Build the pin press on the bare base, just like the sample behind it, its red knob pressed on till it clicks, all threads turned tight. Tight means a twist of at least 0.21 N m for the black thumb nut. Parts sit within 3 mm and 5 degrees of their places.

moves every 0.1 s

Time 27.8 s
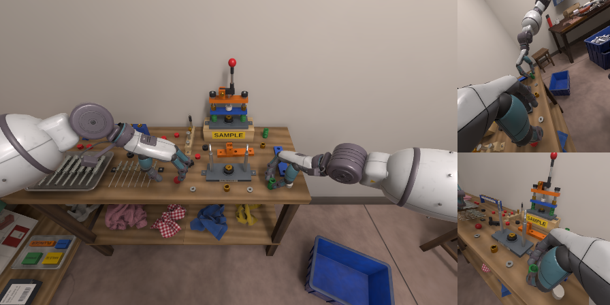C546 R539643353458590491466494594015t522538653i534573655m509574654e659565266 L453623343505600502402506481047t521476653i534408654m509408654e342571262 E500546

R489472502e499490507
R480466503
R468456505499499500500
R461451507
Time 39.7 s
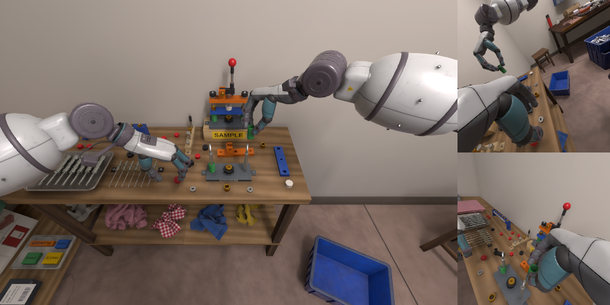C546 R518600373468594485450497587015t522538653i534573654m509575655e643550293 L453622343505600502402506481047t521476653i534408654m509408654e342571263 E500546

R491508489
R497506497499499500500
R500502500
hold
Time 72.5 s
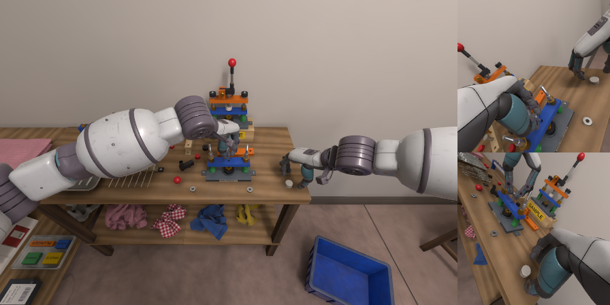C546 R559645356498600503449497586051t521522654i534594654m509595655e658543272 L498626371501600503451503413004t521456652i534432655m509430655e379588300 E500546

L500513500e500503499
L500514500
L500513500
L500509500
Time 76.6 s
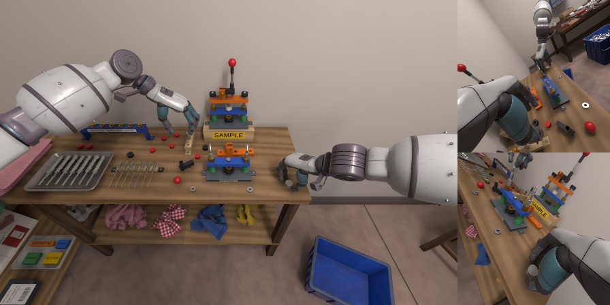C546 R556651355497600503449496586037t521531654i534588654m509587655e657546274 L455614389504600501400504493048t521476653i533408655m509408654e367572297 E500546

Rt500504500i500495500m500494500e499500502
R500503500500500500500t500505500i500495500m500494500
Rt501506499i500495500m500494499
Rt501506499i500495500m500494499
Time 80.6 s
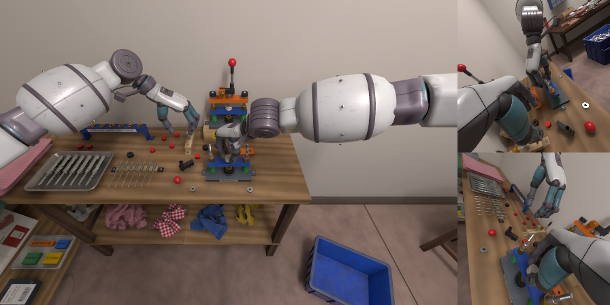C546 R499631370497600500435498576018t521537653i534574654m509576654e620538314 L455614389504600501400504493048t521476653i533408655m509408654e367572297 E500546

Rt500515496
hold
hold
R500501500t500508498i499497499m500496499 L514505504
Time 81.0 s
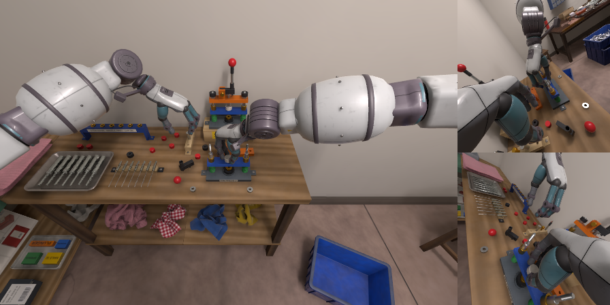C546 R499632370497600500435498576018t521537653i534574654m509576654e620538314 L455614389504600501400504493048t521476653i533408655m509408654e367572297 E500546

R500502500t501500500i500501500m500499500 L529511508
Rt500499500m500501500 L546518512e528509521
R501501501i500501500 L556521514e535509524
Rt500499500i500501500m500501500 L562523515e541511526
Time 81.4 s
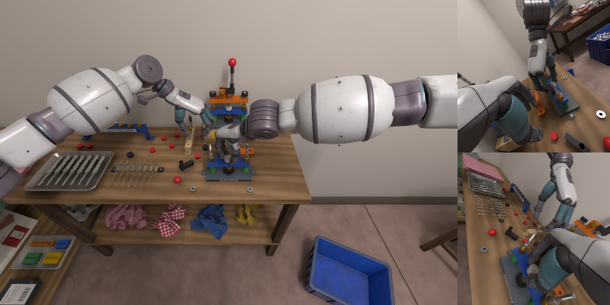C546 R499632370497600500435498576021t521535654i534576655m509578655e620538314 L471620393504600500400504493048t521476653i533408655m509408654e378576305 E500546

Ri500501500m500501500 L562523515e544511525
Rt500496500i500505500m500505500 L556525514e542512521
R500497500t500493500i500510500m500510500 L548524512e538511517
R500490498500502500500t501495500m500508500 L531524508
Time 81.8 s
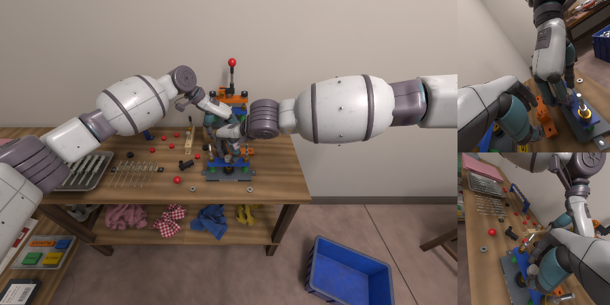C546 R498632370497600500435498576031t521531654i534581655m509583655e619538314 L493630399504600500400504494048t521476653i533408655m509408654e395580314 E500546

R501482496500504500500t501498500m500504500 L515520504
R505478489499511499500e507490495 L503512502
R509479481499517499500m500499500e508491494
R512483476499523499500i499500500 L500500499
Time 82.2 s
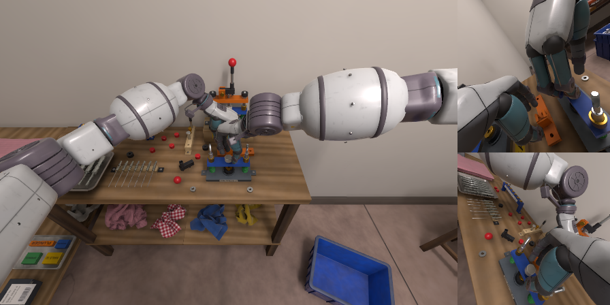C546 R501624366498600499446499584037t521529654i534586655m509587655e622535312 L497635400504600501400504494048t521476653i533408655m509408654e399583315 E500546

R513486475498526498500
R512488477497527498500
R511489478498527498500
R512492478498528499500
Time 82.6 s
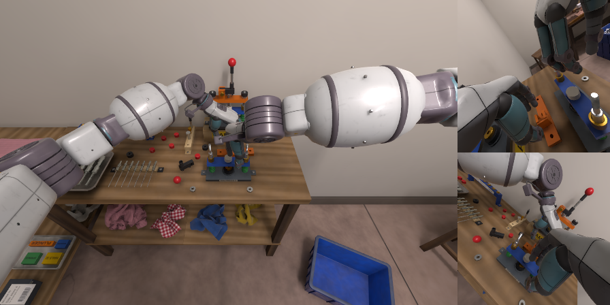C546 R506619357498600497480503598037t521529654i533586655m509586655e623535312 L497635400504600501400504494048t521476653i533408655m509408654e398583314 E500546

R512492478497527499500
R514497480497526499500
R514503483497525498500e490501507
R515513490497526499500e490506507
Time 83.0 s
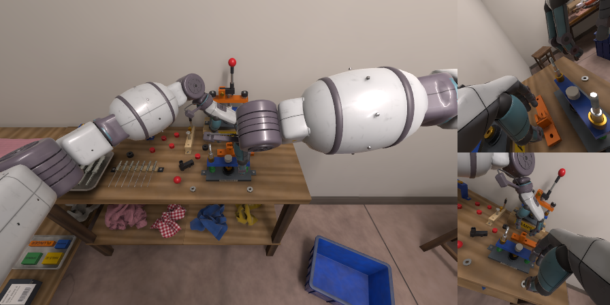C546 R511617349497600495517506598037t522529654i533586655m509586655e621536314 L497635400504600501400504494048t521476653i533408655m509408654e398583315 E500546

R515521495497527499500
R516528498497527499500
R517529499497526500500
R516527500498521500500
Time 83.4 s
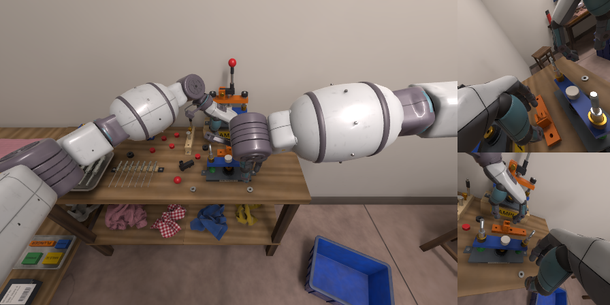C546 R518627347494600492551510585037t522529654i533586655m509586655e618543315 L498636400504600501400504494048t521476653i533408655m509408654e399583314 E500546

R514523499499516500500
R508513499
R503505499500503499500
L500500500
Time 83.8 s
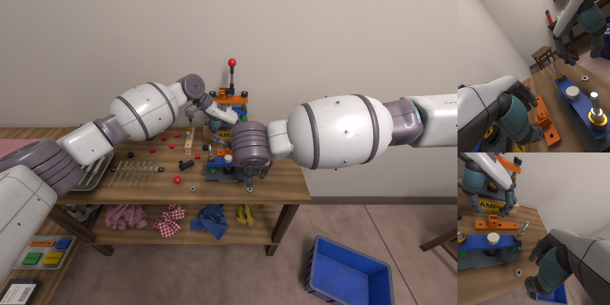C546 R521633347493599492563511577037t522529654i533586655m509586655e618547315 L497636400504600501400504494048t521476653i533408655m509408654e399583314 E500546

hold
hold
L504508496t500496500i500504500m500503500
L506515493501499500500t500495500i500505500m500505500
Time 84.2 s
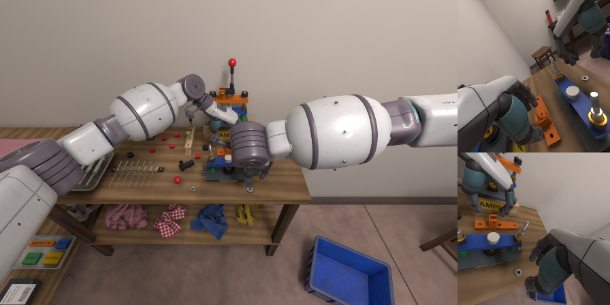C546 R521633347493599492563510577037t522529654i533586655m509586655e617547316 L498636400504600501400504493047t521475653i533409655m509408654e399583314 E500546

L505519493t500495500i500505500m500505500
L501514498t500496500i500505500m500505500
L500509500t500496500i500505500m500505500
Lt500496500i500505500m500505500
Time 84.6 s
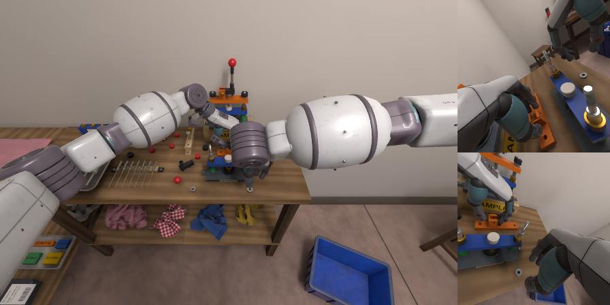C546 R521633347493599492563510577037t522529654i533586655m509586655e617547316 L499643398504600502400504493034t521470653i533416655m509415654e399587313 E500546

Lt500496500i500505500m500505500
L500500500t500495500i500505500m500505500
Lt500495500i500505500m500505500
Lt500495500i500500499m500499500
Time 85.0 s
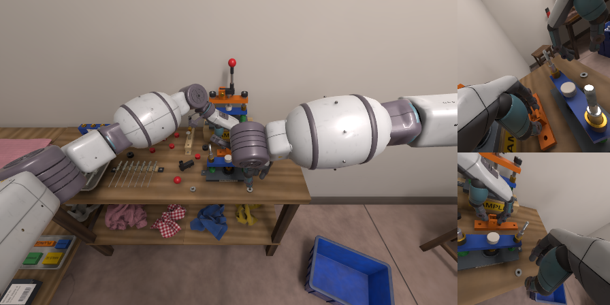C546 R521633347493599492563510577037t522529654i533586655m509586655e617547316 L499643398504600502400504493024t522465654i534421655m509421655e399587313 E500546

Lt500495499i500503499m500502499
Lt501486496i499507498m499507497
Lt502478492i498513496m499512495
Lt502476492i498513496m499512495
Lt502476492i498514496m499513495
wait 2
Lm500512496
hold
Rt500499500i500503501m500499499
Rt499490502i498513503m499490493
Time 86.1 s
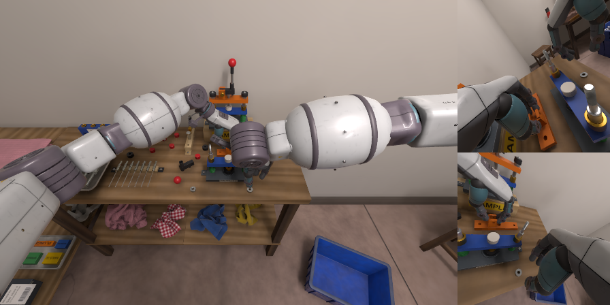C546 R521633347493599492563510577037t522529654i533587655m509586654e617547316 L499643398504600502400504493020t521463653i533423654m509422654e399587313 E500546

Rt500475502i496527502m498474473
Rt500465499i492530499m499472455
Rt501470497i492527496m500484456
Rt500482496i493516496m501497472
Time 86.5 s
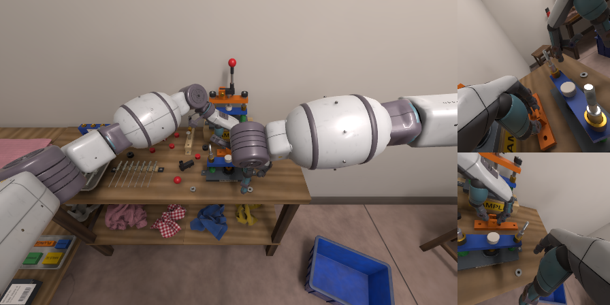C546 R521633347493599492563510577074t521494654i526622655m508556608e617547316 L499643398504600502400504493020t521463653i533423654m509422654e399587313 E500546

Rt500492498m501498489
Rm501498493
hold
Rt500508501i499497501 L500496500
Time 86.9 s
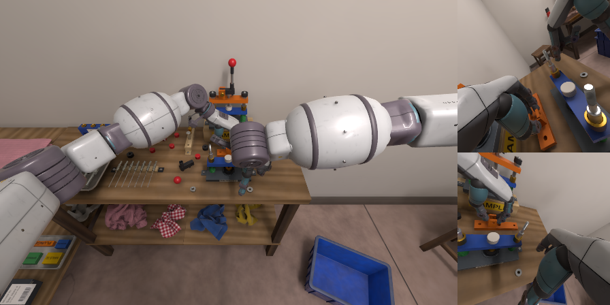C546 R521633347493599492563510577084t521486652i522628653m509554594e617547316 L499643398504600502400504493020t521463653i533423654m509422654e399587313 E500546

R500501501t500511501i499494501 L500489499
Rt500512501i500491501 L500478497
Rt500511500i500490500 L499466491500501500500e489484502
R499500499t500511500i500490500 L498454485e484479501
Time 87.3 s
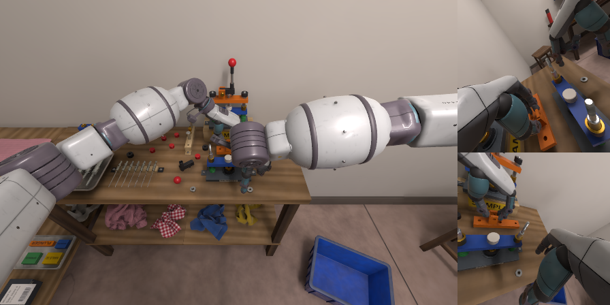C546 R521633347493599492563510577064t522501653i521618655m509554593e617547315 L499635396504600502400504493020t521463653i533422655m509422655e397583313 E500546

Rt500511500i500490500 L496446479500502500500e480477499
Rt500509497i500490500 L496442476500502500500e480478498
Rt501510491i500490495 L494442474500503500500e481478498
Rt502511483i501490489 L494445472e481478496
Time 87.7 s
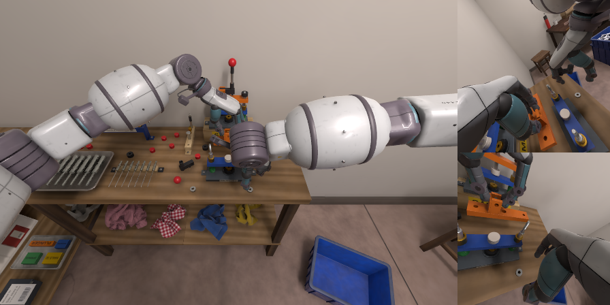C546 R521633347493599492563510577043t522515650i521603653m509554593e617547316 L498613388504600503400504496020t521463653i533422655m509422655e389574312 E500546

Rt502508484i502491485 L492449469499502499500e480480494
Rt501504490i503492486 L490460468499502499500e479485491
Rt500504496i501497492 L488473470e480491490
Ri501496497 L490488477499501500500e484496490
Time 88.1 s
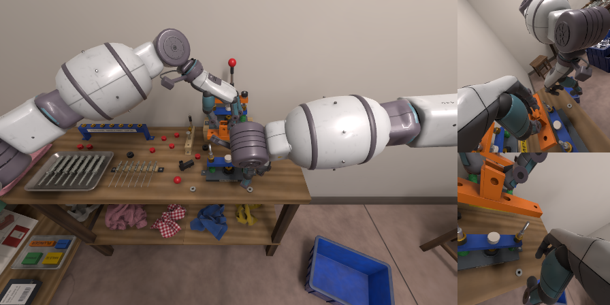C546 R521633347493599492563510577028t524524634i524592636m509554593e617547316 L494596375505600503400505498020t521463653i533422655m509422655e380568309 E500546

Rt500502499i500500501m500500499 L493502486e490502492
R501503500t500498500i500499500 L498507494e496504496
R501508500t500501500i500499499 L499506498e498503498
R501512500
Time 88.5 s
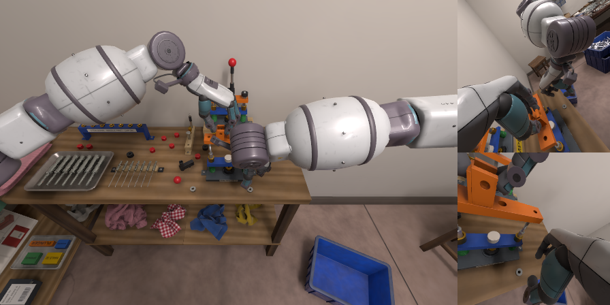C546 R521634347493599492563510577027t524525633i525591635m509554592e617548315 L492598371504600502400504498020t521463653i533422655m509422655e377569307 E500546

R500513500i500499500
R500514499
R499514500
R500514500
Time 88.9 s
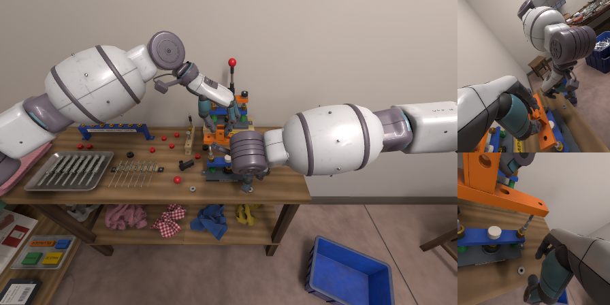C546 R521640347493599492563510577025t524527633i525590635m509554592e616551316 L492598371504600502400504498020t521463653i533422655m509422655e377568307 E500546

R500515500
R500514500
R500514500
R500514500 Lt503475492i498513496m499513494
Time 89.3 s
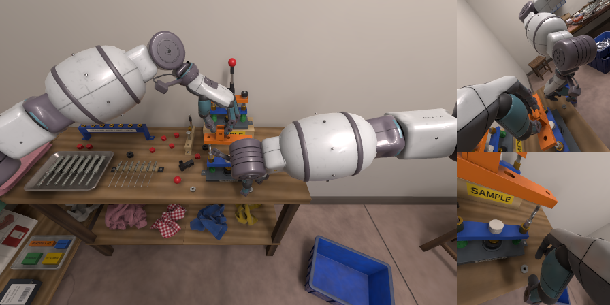C546 R521645347493599492563510577025t524527633i525590635m509554592e616554316 L492598371504600502400504498020t521463653i533422655m509422655e377568307 E500546

R500515499e498505501
R500511499
R500505500
L500499500
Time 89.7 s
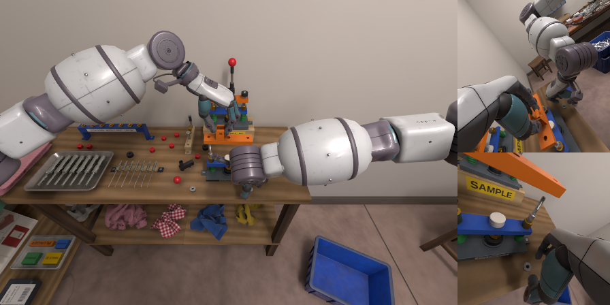C546 R521650347493599492563510577025t524527633i525590635m509554592e615556316 L492598371504600502400504498020t522463653i533422655m509422654e377568307 E500546

R500500500
hold
L500500500
L500503500500500498500
L500506500
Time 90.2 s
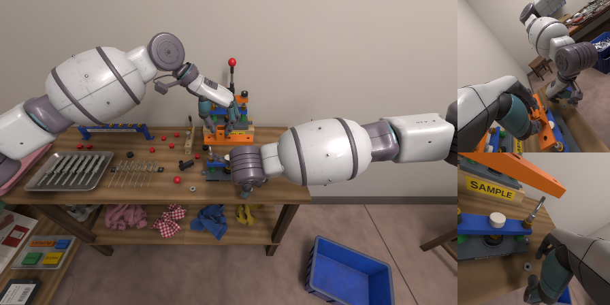C546 R521650347493599492563510577025t524527633i525590635m509554592e615556316 L492599371505600502400506498020t522463653i533422655m509422654e377569306 E500546

L499508500499500498500
L499507501499500498500
L500509501
L500511500
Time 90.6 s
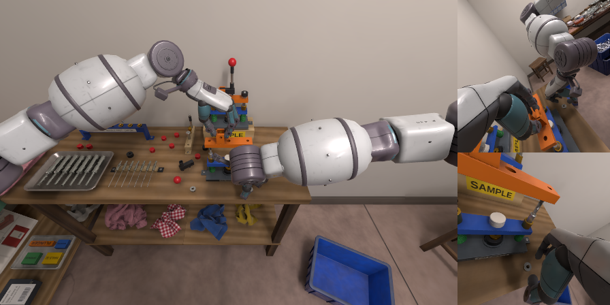C546 R521650347493599492563510577025t524527633i525590635m509554592e615556316 L492603372507600501400507498020t522463653i533422655m509422654e377572305 E500546

L501517499
L500522499
L499523500e499508496
L498518500e498505496
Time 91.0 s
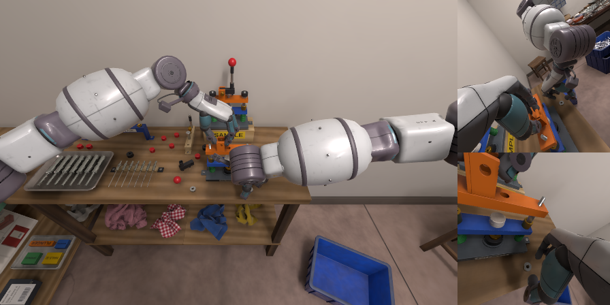C546 R521650347493599492563510577025t524527633i525590635m509554592e615556316 L492611372507600501400507498020t522463653i533422655m509422654e377575304 E500546

L499508500
hold
hold
hold
R498508503500500501500t500503500i500496500 L500501500t502487496i499506498m499506497
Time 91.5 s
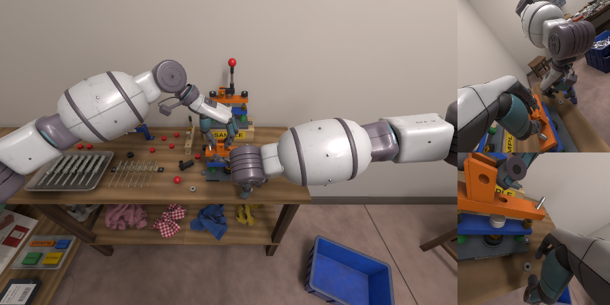C546 R521650347493599492563510577024t524527633i525589635m509554592e615556316 L492613372507600501400507498020t522463653i533422655m509422654e377576303 E500546

R496516506t501505500i501495500 Lt500501500i500501500m500501500
R497519506i501495500 Li500499500m500499500
R498515503t500503500i501495500
R499509501i501495500 L499501500t500500499i500499500m500499500
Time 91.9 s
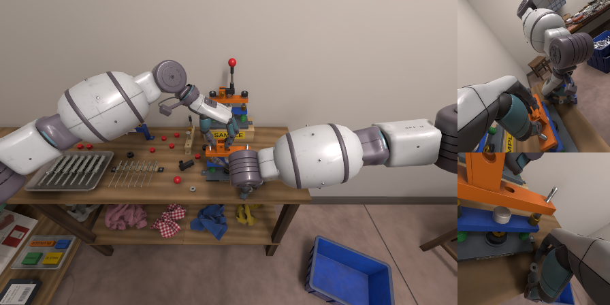C546 R520656349493599492563511577016t524532633i526583635m509554592e613559316 L492613372507600501400507498024t522465653i533421655m509420655e377576303 E500546

Rt499502500i500496501 Lt500501500i500499500m500499500
Rt500503500i500496501 Lt500504500i500495500m500495500
Rt500504500i500496501 L500499501t500507500i500493499m500493499
Rt500504500i500496501 L499491500500499500500t500504500i500495500m500495500
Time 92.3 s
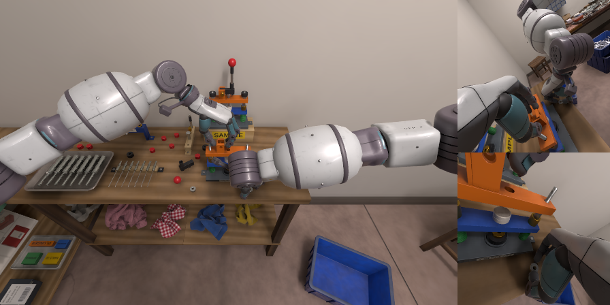C546 R520657350493599493563510577011t524535633i526579634m509554592e613560317 L492613372507600501400507498031t522467653i533416655m509416654e377576304 E500546

Rt500503500i500496501m500500501 L496482497500497500500t500504500
R499504498t500503500i500496501 L487479490500491501500
Rt500503500i500496501 L478483482500485502500t500500501
Rt500498500i500501501 L471487477500478503500
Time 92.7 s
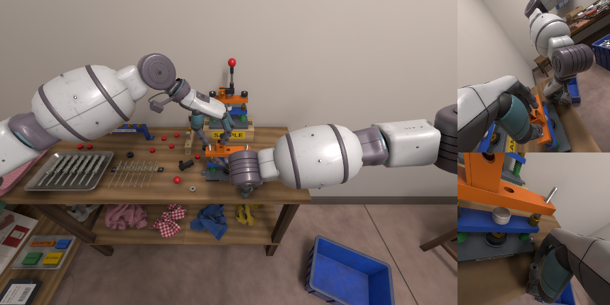C546 R520656350492599493563510577006t524538634i527575635m509554593e613559317 L486605367505600502402505483037t521471653i533414655m509413655e370573300 E500546

Rt500500499i500499500m500500499 L469492476499474504500t500499500
Rt500502498i500498499m500499496 L471501478498473504500e467486470
Ri500497500 L474511481498473504500
Rt500503499m500500496 L478520486497473503500
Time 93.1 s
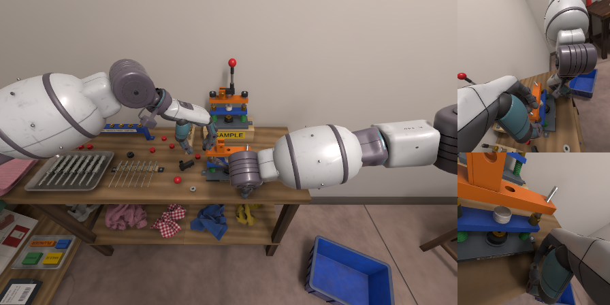C546 R520657350492599493563510577005t524538632i527575634m509553590e613560317 L474607358499600501415500448036t521470653i533414655m509413655e357568288 E500546

Rm500500496 L481526489497473503500
Ri500498500m500500496 L483530492497472503500
Ri500497500m500500496 L485533493497472503500
Rm500500496 L485537493497473503500
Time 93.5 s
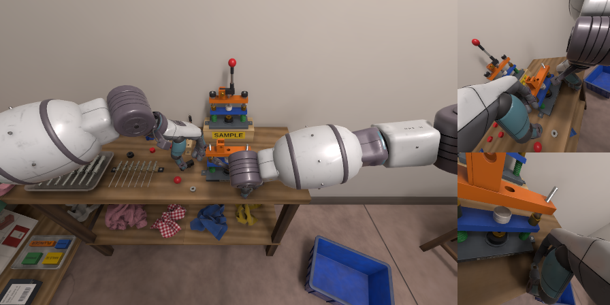C546 R520657350492599493563510577005t524539632i527575634m509554585e613560317 L468617355497600496437495422036t521470653i533414655m509413655e353571281 E500546

L485539493497474503500e499514492
Rm500501498 L486537494497479502500
L488530496498484501500
L493519498499491501500
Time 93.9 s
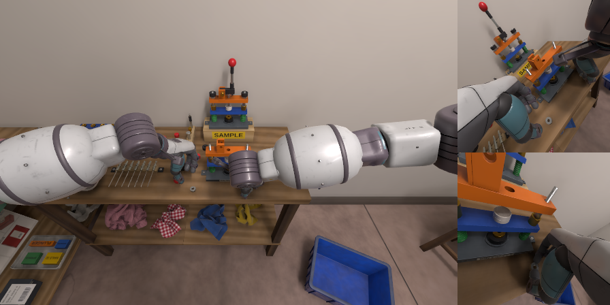C546 R520657350492599493563510577005t524539633i527575634m509555582e613560317 L462632352497600491465491407036t521470653i533414655m509413655e352576277 E500546

hold
hold
hold
Lt500501500i500498500m500501499
Lt499510502i498487502m498511493
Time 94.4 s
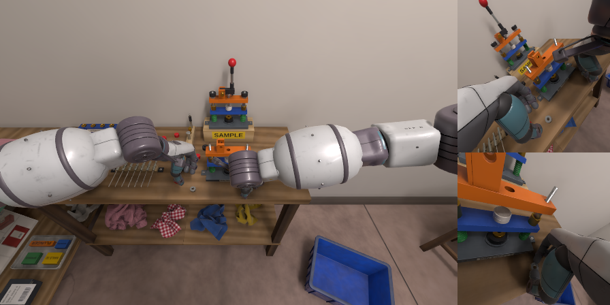C546 R520657350492599493563510577005t524539633i527574634m509555582e613560317 L462633352496600491466490406036t521470653i533413655m509414654e352577277 E500546

Lt500526502i496475502m498523474
Lt500533500i492469499m499529453
Lt501531497i493471496m500518453
Lt501520497i493482496m501504473
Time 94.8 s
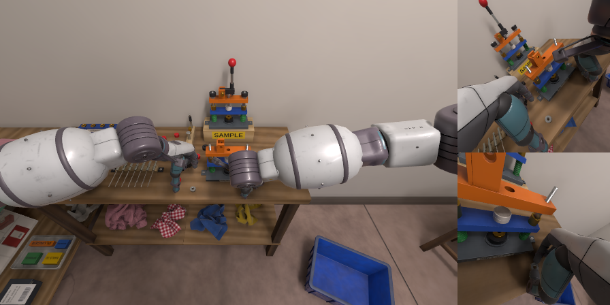C546 R520657350492599493563510577005t524539633i527574634m509555582e613560317 L462633352496600491466490406072t521504654i526378655m507445606e352577277 E500546

Lt500510498m501502490
Lm501501494
hold
Lt500496501i499504501
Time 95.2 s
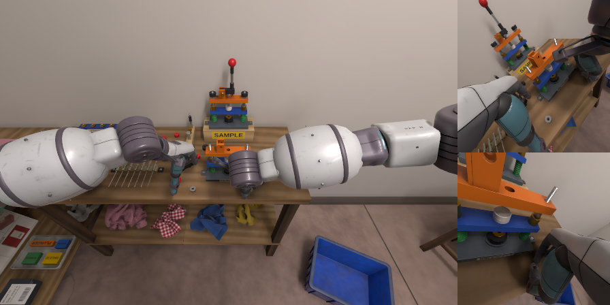C546 R520657350492599493563510577005t524539633i527574634m509555582e613560317 L462633352496600491466490406085t521514652i522370653m509446593e352577277 E500546

R500502499 L500501500t500493501i499507502
R500501499 Lt500490501i500509501
R499500499 Lt500490501i500510501
R499499498 Lt500490500i500510500
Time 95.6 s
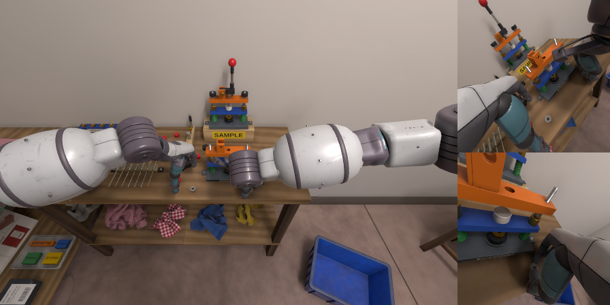C546 R520656349492599493563511577005t524539633i527574635m509555582e613559316 L462633351496600491466490406069t522503653i522381655m509446593e352577277 E500546

R500499499 Lt500490500i500509500
R500498500t501503500i500497499m500501499 Lt500490500i500510500
R500497500 L500501500t500491499i500510497
R500497500 Lt500490493i500510491
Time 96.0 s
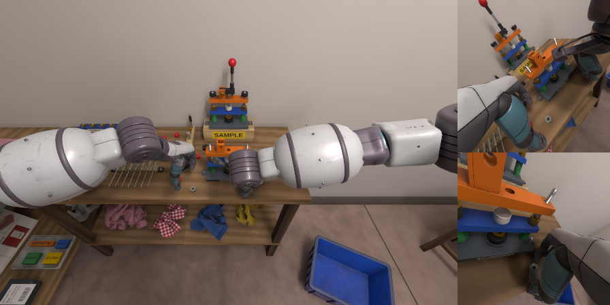C546 R520656349492599492563511577005t524539633i527574635m509556581e613559317 L462633351496600491466490406049t522490653i522395654m509446593e352577277 E500546

R500497500 Lt501490486i502510486
R500496500t501504499i501496499 L500500500t502491483i503509484
R500494500 Lt502496490i502503492
R501492500 Lt501495493i501503495
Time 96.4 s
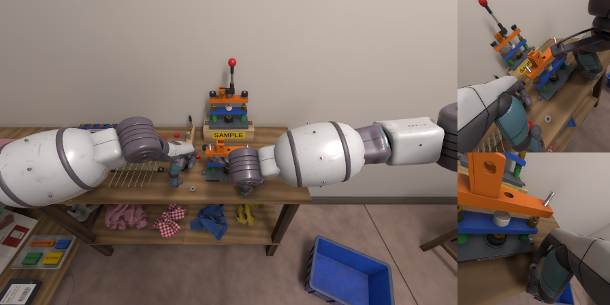C546 R520654349492599492563511577005t524538634i527573635m509556581e613558316 L462633351496600491466490406031t524478637i524407636m509446593e352577277 E500546

R500489499500499500500 Lt501494496i500500501
R500484498499497500500 Lt500493497i500502501m500500497
R500479497499494501500 Lt500501499i500502499m499500500
R500473496500491501500 L500503500t500504502i500499499m500500501
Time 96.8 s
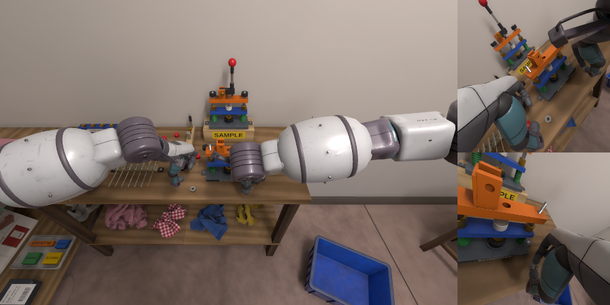C546 R520648348492599491560511579005t525538634i527573635m509556581e616554316 L462633351496600491466490406024t524472633i524409636m509446591e352577277 E500546

R500469494500488501500 L500508500t500501500i500502498m500500499
R500465493499484501500 L500512500t500499500i500501500m500500501
R500462493498481501500e521471488 L500514500m500500501
R500461493499479501500e522470486 L500514500
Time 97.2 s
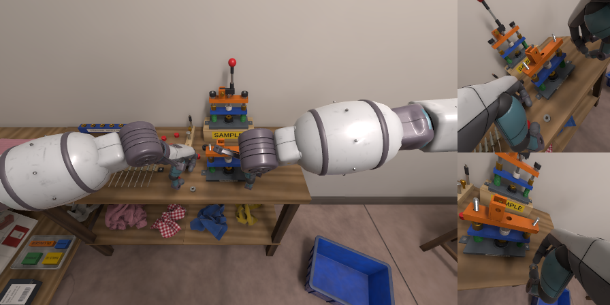C546 R520634346493599489541513590005t525538634i527573635m509556581e622545312 L462637352496600491466490406025t524473633i525410635m508446593e353579276 E500546

R500460493499478501500e522472484 L500514500
R500464495498479501500e521475484 L500515499
R499467499498480501500e516477486 L500515499
R497474507498482501500 L500515500
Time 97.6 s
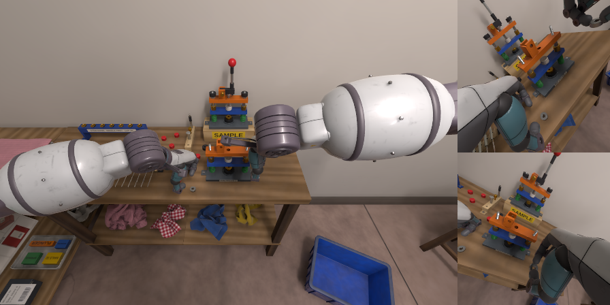C546 R520619344496599486513514598005t525538634i527573635m509556581e630534307 L462643351496600491466490406025t524473633i525410636m509446593e353582275 E500546

R496480517499483501500 L500514501
R496487526499483501500 L500514501
R496492533499482501500 L500515500
R496494537498482501500e499495501 L500512500
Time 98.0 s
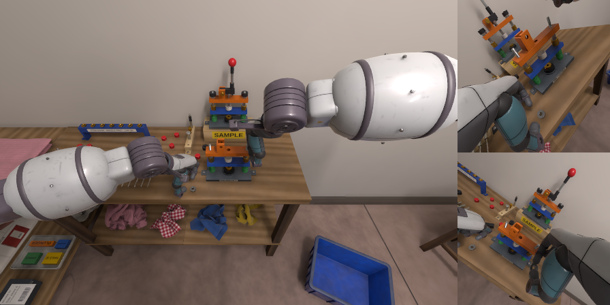C546 R518613353499599484488515598005t525538634i527573635m509556581e632531305 L462649351496600491466490406025t524473633i525410636m509446593e354584275 E500546

R496495538499483501500e495495504
R496496535499486501500e493496505 Le500497501
R496499530500489501500
R497500523500493501500
